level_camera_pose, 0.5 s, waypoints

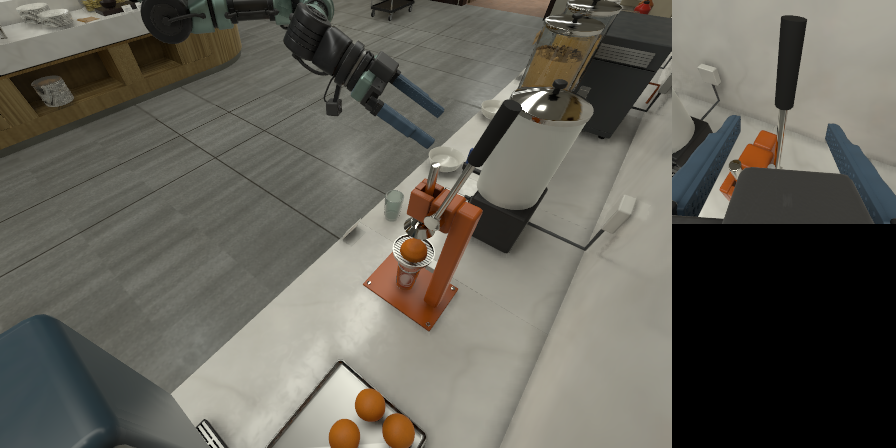R 152 285 477, 82 49 -29, -36 6 -93, 80. Camera 887, -2 74 67, 100 2 0
R538571369582549471464506407080

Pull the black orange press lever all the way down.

done
